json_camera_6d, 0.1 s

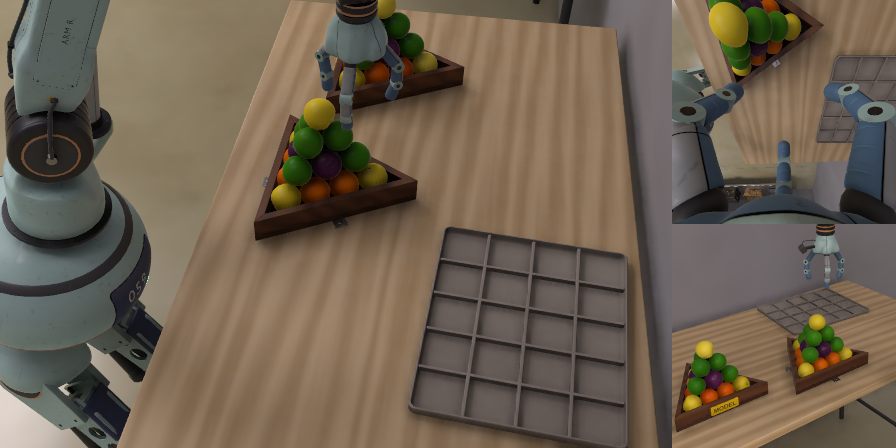R 30 -194 1388, 0 71 70, 73 48 -49, 99, tips 0 -58 146, 50 29 147, -50 29 147. Base. Camera 1113, 0 -71 -70
{"arm": {"position": [0.030, -0.194, 1.388], "rotation": [0.680, -0.517, 0.520, 0.734, 0.476, -0.485], "gripper": 0.099, "thumb": [0.000, -0.058, 0.146], "index": [0.050, 0.029, 0.147], "middle": [-0.050, 0.029, 0.147]}, "base": [0.000, 0.000, 0.000]}

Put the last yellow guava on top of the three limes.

{"arm": {"position": [0.035, -0.189, 1.380], "rotation": [0.680, -0.515, 0.522, 0.733, 0.472, -0.489], "gripper": 0.100, "thumb": [0.000, -0.058, 0.146], "index": [0.050, 0.028, 0.147], "middle": [-0.051, 0.029, 0.147]}, "base": [0.000, 0.000, 0.000]}
